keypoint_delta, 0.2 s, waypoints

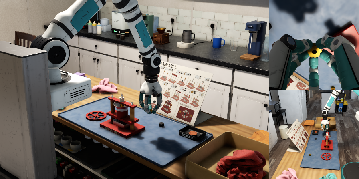R 81 654 1534, 0 100 0, -69 0 73, 20, tips 0 -18 146, 18 -6 146, 11 14 146, -11 14 146, -17 -6 146. Base. Camera 804, 0 34 94, 100 0 0

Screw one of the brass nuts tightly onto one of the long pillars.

R480469509495500521502499479t500515492i476508485m487481486r516482486l524505485
